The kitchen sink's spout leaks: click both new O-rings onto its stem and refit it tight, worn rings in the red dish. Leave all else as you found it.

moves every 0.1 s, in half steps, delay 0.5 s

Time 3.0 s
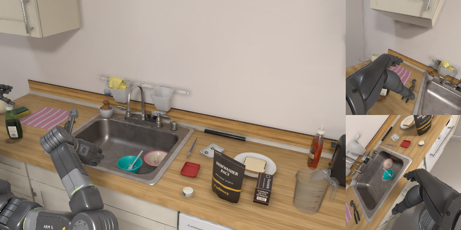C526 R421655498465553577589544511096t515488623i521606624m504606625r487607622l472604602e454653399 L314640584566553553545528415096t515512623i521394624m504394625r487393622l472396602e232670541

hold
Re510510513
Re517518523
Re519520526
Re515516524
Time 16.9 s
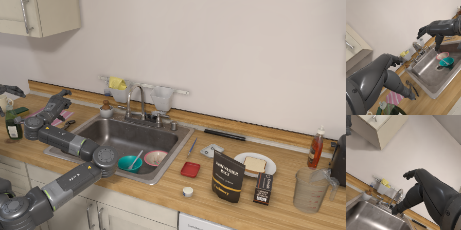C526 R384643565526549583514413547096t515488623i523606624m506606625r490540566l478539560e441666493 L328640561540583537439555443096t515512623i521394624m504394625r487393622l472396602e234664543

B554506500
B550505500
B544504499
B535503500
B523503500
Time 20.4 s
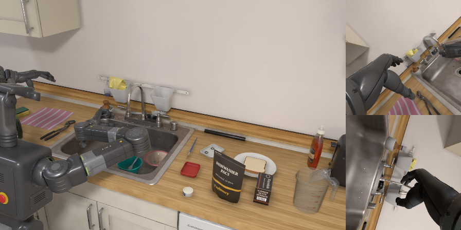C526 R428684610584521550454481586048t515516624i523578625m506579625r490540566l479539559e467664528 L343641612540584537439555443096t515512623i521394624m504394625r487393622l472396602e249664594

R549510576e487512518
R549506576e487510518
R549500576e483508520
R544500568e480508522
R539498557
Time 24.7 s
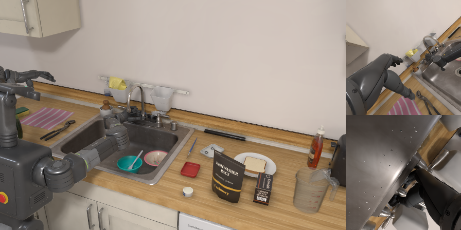C526 R458702664597509524476500597029t515521625i524565626m506565625r490540566l479539559e441678556 L343641612540584537439555443096t515512623i521394624m504394625r487393622l472396602e249664594

Rt504543483i496477491m499480489r500500497l500500497
Rt507553471i495470486m498474484
R501498496r500500497l501501497
Ri496472486r500500497
Rm497475485r500500497l501501498
Rr500500497l500500498
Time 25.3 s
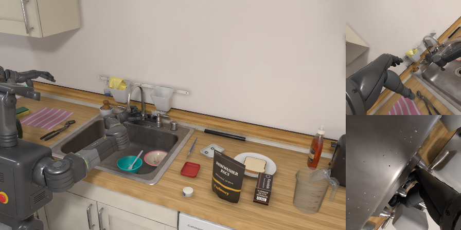C526 R458702664597509524476500597023t515523624i524563626m506560625r490540565l479539559e441678556 L343641612540584537439555443096t515512623i521394624m504394625r487393622l472396602e249664594

hold
Ri496471486r500501497l500500498
hold
R501498496500496500500
R500498492500486500500m499475486r499501499l500501499e524490485
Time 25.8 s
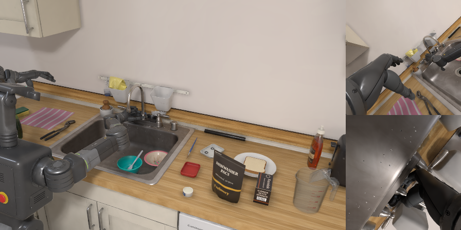C526 R458702664597509525475500597021t515525624i523563626m506560625r490540560l479541555e441678555 L343641612540584537439555443096t515512623i521394624m504394625r487393622l472396602e249664594

R500500489500476500500
R502500487500470500500
R503500489500466500500t507549472i494470485m499474485r500501499l500501499
R503500492500466500500
R503500492499464501500t507547473i494468484m499473483r500502499
R503502492499464501500
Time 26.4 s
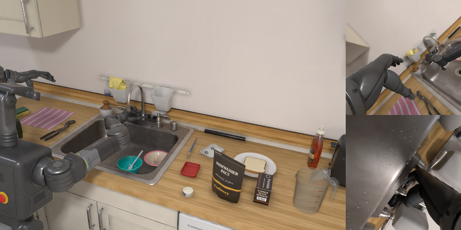C526 R458702664595509529471500596021t515525624i524563626m506560625r490541557l479541552e444677554 L343641612540584537439555443096t515512623i521394624m504394625r487393622l472396602e249664594

R503502492499466499500e533500465
R501500493500468500500
R503500494499474501500
hold
hold
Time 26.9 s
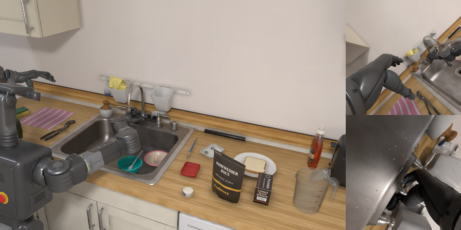C526 R459702663584508554446499584020t515528623i525564626m506561626r490543556l478542551e456676544 L343641612540584537439555443096t515512623i521394624m504394625r487393622l472396602e249664594

hold
hold
Rt507545477i496470486m499475485
R500500497500500500500t503521493i498486495m500488494
R500500497500502500500t500499500i501500500m499500500
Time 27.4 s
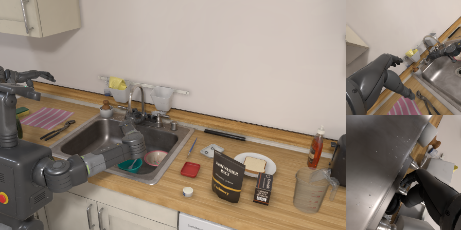C526 R459702662570509571429500570020t515528623i524564626m506561626r490543556l478542551e462677538 L343641612540584537439555443096t515512623i521394624m504394625r487393622l472396602e249664594

R499500499i501501500m499501500
R499500499500502500500t500499500i500501500m500501500
R500500497500504500500t500499500i500502500m500502500
R499498501500520500500t501498499i500503499m500503499
R496496504500536500500t501493500i500508499m500511499r500498504l501498503
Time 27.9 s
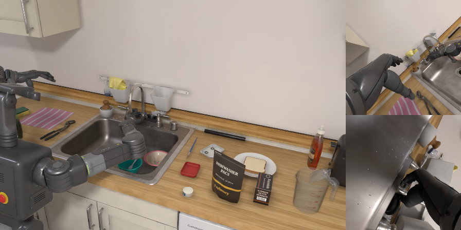C526 R459702662570509571429500570021t515527623i523565626m506562626r490543556l478542551e462677538 L343641612540584537439555443096t515512623i521394624m504394625r487393622l472396602e249664594

R493496507500548500500t501494501i500508499m501511499r500499503l501497504
R494498506500552500500t500497501i500505499m501507499r500498506l500499503
R494498506500552500500t500500501i500501500m501501500l500499502e423506564
R496496504500546500500i500499500r500500504l500500502e423506556
R496496501500528500500r500500503
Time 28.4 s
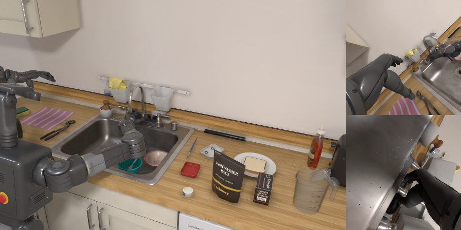C526 R459703662572509568431500573027t514524623i524568627m505565626r490543556l478542551e460676540 L343641612540584537439555443096t515512623i521394624m504394625r487393622l472396602e249664594

R500498497500510500500l500500502
Rr500500502
Rr500500502l500500502
Rt500503500i500498500m500497500r500499501l501499502
Rt500505500i500495500m500495500
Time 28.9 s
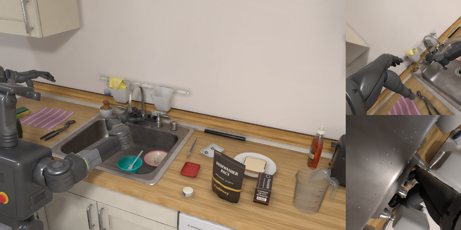C526 R458702663595509528471500596041t515519624i524575625m506575625r490541563l478540556e443676554 L343641612540584537439555443096t515512623i521394624m504394625r487393622l472396602e249664594

Rt500505500m500495500
Rt500504500i500495500m500495500
Rt500504500i500495500m500495500
R500498497500498500500t500499500i500495500m500495500
Rt500499500i500495500m500495500
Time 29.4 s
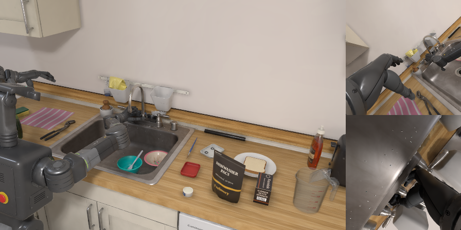C526 R458703663597509524476500597040t515519624i524575625m506574625r490541566l478540558e441677555 L343641612540584537439555443096t515512623i521394624m504394625r487393622l472396602e249664594

Ri500501500m500495500
Rm500494500
R501498496500498500500t502522494i498489497m499491496r500500499l500501499
Rt505542482i497478492m499482489r500500497l500501498
Rt508553469i496471487m498474483l501500497
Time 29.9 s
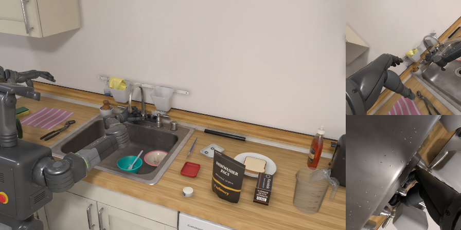C526 R458702663596509525475500597027t515524625i524567626m506565626r490540566l479539559e441677555 L343641612540584537439555443096t515512623i521394624m504394625r487393622l472396602e249664594

R501498496t508551470r500500497l501501497
R501498496500498500500r500500497
Ri495471487m497473484r500500497l500500498
Rr500500497l500500498
R501500496500496500500
R501498496500486500500r500501497l500501498
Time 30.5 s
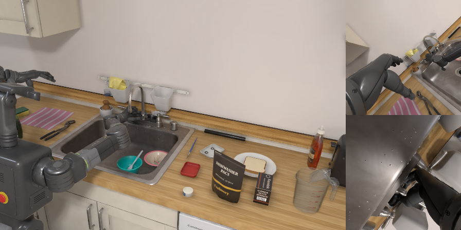C526 R458702663596509526474500597022t515527624i523565625m507562625r490540564l479540558e442676555 L343641612540584537439555443096t515512623i521394624m504394625r487393622l472396602e249664594

R503498494500474500500
R503498492501464501500
R504498490501460501500r500501499l500501499
R506498492500460500500
R506498492500460500500e544498457
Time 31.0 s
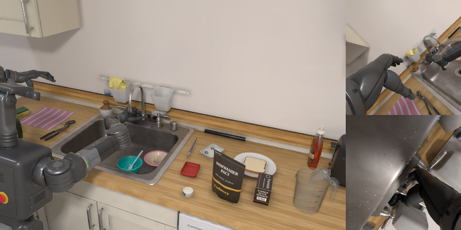C526 R458702663596509527472500596021t515528624i522565625m507562625r490540559l479540554e443676554 L343641612540584537439555443096t515512623i521394624m504394625r487393622l472396602e249664594

R506498494500462500500r499501499l500500499e537504461
R506498494500466500500e530510468
R504498496500480500500e516510482
hold
hold
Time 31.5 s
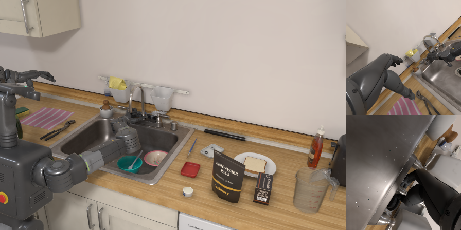C526 R458702663584509554446500584021t515528624i522565625m507562625r490541557l478542552e455675544 L343641612540584537439555443096t515512623i521394624m504394625r487393622l472396602e249664594

hold
Rt505541481i498478492m498479489r500501500
R501498499503502500500t501515496i500492498m499492497
Rt500499500i500501500m500501500r500499500
R503498500500502500500t500499500i500501500r500499500
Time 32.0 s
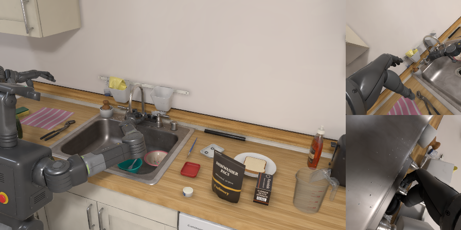C526 R458702662569509571428500570021t515528624i522565625m507562625r490542556l478542551e462676538 L343641612540584537439555443096t515512623i521394624m504394625r487393622l472396602e249664594

R503498500500502500500t500499500i500502500m500502500
R500498500500506500500t501499500i500502500m500502500
R499498501500520500500t501495500i500505500m500506500r500500501l500499501
R496496504500536500500t501492500i501509500m500511499r500498503l501497503
R493496507500548500500t500495500m500508500r500499506l500499504e444488557
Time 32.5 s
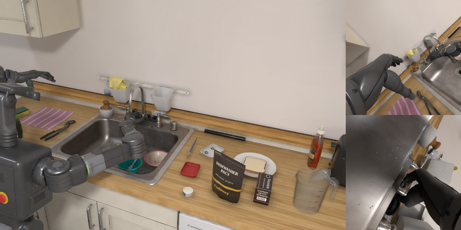C526 R458702662570509571429500570025t514525624i522566625m507564626r490542556l478542551e462677538 L343641612540584537439555443096t515512623i521394624m504394625r487393622l472396602e249664594

R491496506500554500500i501503500r500499504l501499503e430492563
R493496504500552500500t500501500i501499500l501500505
R496496504500546500500r500500502
R497500500500528500500r500500502l500500504
Rr500500502l500500502
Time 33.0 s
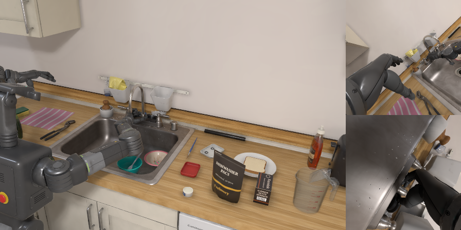C526 R459703663579509560439500580037t515520624i522572625m507571625r490541557l478540552e458675542 L343641612540584537439555443096t515512623i521394624m504394625r487393622l472396602e249664594

Rr500500502
Rr500500502
Rt500502500i500497500m499496500r500500502
Rt500504500i500495500m499494500
Rt500504500i500495500m500494500
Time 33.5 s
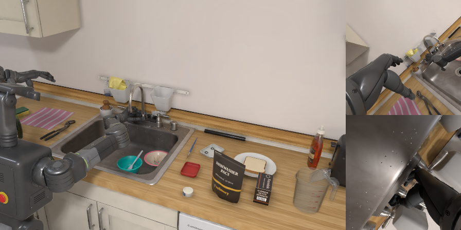C526 R458703663596509525475500597041t515519624i524575625m507575626r490540563l479539558e441676555 L342641612540584537439555443096t515512623i521394624m504394625r487393622l472396602e249664594

Rt500504500i500495500m500494500
Rt500504500i500495500m500494500
Ri500495500m500494500
R501498499500498500500t500504500i500499500m500494500
Rt501509498i499494498m500495498
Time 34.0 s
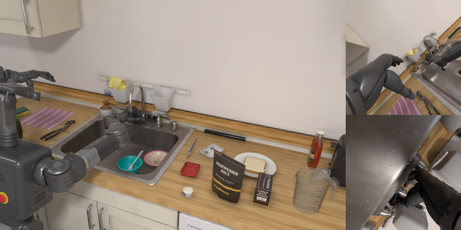C526 R458703663597509524476500597036t515521624i524572625m506571626r490540566l479539559e441676556 L343641612540584537439555443096t515512623i521394624m504394625r487393622l472396602e249664594

R501498496t503531489i498484495m499486493r500501498l500500498
Rt506548476i497475490m499478487r500500497l501500497
R501498496500498500500t507551470i496472488m499475485r500500497
Rt508551470i495471487m501474485r500500497l501501497
Ri494470487r500500497
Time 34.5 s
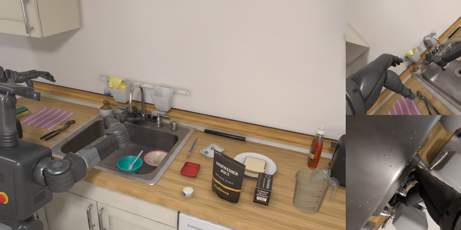C526 R458703663596509525475500597026t515524625i524566626m506563626r490540566l479539559e441676555 L343641612540584537439555443096t515512623i521394624m504394625r487393622l472396602e249664594

R500500497500498500500r500500497l500500498
Rr500500497l500500498
hold
R500500497501496501500r500501497l500501498
R501500496501486501500
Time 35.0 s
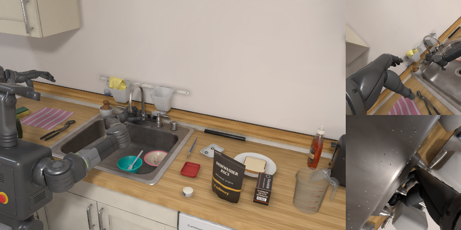C526 R458702663596508526474500597021t516528624i525565625m505562625r490540562l479540556e442676555 L343641612540584537439555443096t515512623i521394624m504394625r487393622l472396602e249664594

R503500494500474500500
R503500492500466500500t506551470r500501499l500501499
R504500490499460501500
R506500492499458501500
R506500492500460500500r499501499e543498458
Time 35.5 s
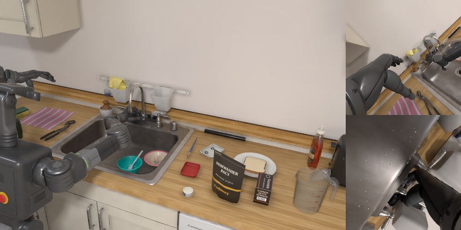C526 R458702663596508527472500596021t516528624i523565625m505562625r490540558l479540553e443676554 L343641612540584537439555443096t515512623i521394624m504394625r487393622l472396602e249664594

R506500494500462500500
R506500494500466500500
R504502496500480500500
hold
hold
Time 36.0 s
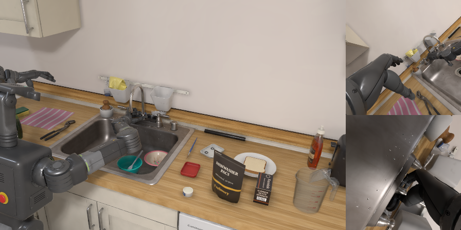C526 R458702662582509557443500582021t516528624i523565625m505562625r490542557l478542551e455674544 L343641612540584537439555443096t515512623i521394624m504394625r487393622l472396602e249664594

hold
hold
hold
R501498499
hold
hold
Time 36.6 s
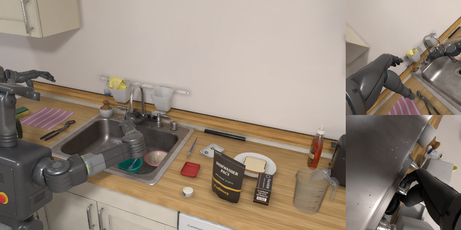C526 R458702662570509571428500570021t515527624i522565625m505562625r490542556l478542551e462676538 L343641612540584537439555443096t515512623i521394624m504394625r487393622l472396602e249664594

hold
R500498497
Rt505551469m499475486
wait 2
Rt504550471i497472488m498476487
R500500500t501526491i499486496m499488495
Rt500499500i499500500m499500500
R500502500500502500500i499501500m499501500
R503502500t500499500i499502500m500501500
R503500500500504500500t500500499i500502500m500502500
R501498499t501499500i500503500m500503500
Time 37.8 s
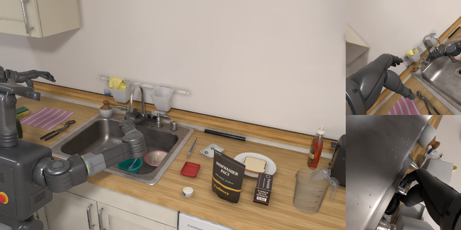C526 R458702662570509571428500570021t515528624i524565626m507562625r490542556l478542551e462676538 L343641612540584537439555443096t515512623i521394624m504394625r487393622l472396602e249664594

R496496496500504500500t501493500i500508500m500510500r500498503l500500502
R492494494500506500500t501488500i500513499m500514499r500498506l501498505
R486494491500512500500t500486500i501516500m500516500r500498506l500499503
R485496490500514500500t500485500i501517500m500516500r500500502l501498505
R487496487500516500500t499485500i501517500m500517500r500500502
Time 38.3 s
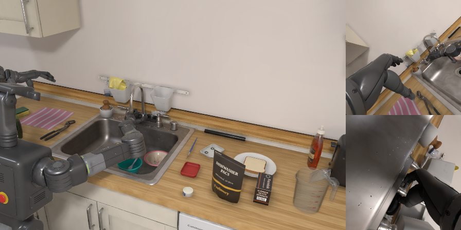C526 R459703663571509570430500571028t515524624i523568626m506565626r490542556l478542551e461676538 L343641612540584537439555443096t515512623i521394624m504394625r487393622l472396602e249664594

R495496486500516500500t500488500m500513500r500500502
R496496484500516500500t500493500i500504500l500500502
R500496483500516500500r500500502
R503496483500516500500r500500502
R504496482500516500500
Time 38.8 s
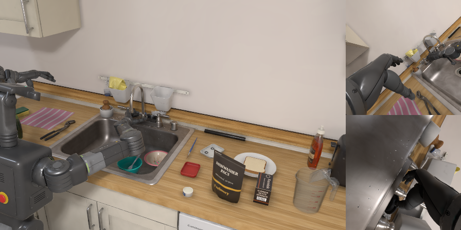C526 R456702661577509563436500577067t515506624i524590626m506587625r490540562l479539557e460674540 L343641612540584537439555443096t515512623i521394624m504394625r487393622l472396602e249664594

R504496484500512500500
R502496487500510500500
hold
R500498497
hold
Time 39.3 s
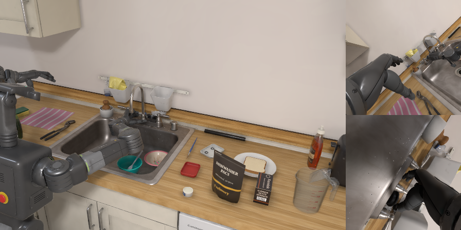C526 R456702657585509552448500586085t515496624i524597626m506597625r490540565l478539559e458673542 L343641612540584537439555443096t515512623i521394624m504394625r487393622l472396602e249664594

hold
R518498513e493498507
R534498526e489500511
R542496526e491504508
R539500512e500506500
R533498490e513502487
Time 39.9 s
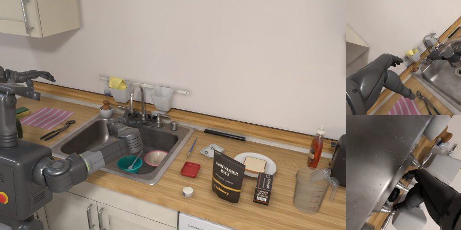C526 R457702655588509546453500588085t515496624i524596626m506597625r490540566l478539560e457673542 L343641612540584537439555443096t515512623i521394624m504394625r487393622l472396602e249664594

R526496472e521498479
R507496470e519496479
R492496474e510496487
R481498474i499491502e506498494
R479498476i500490502e504498496
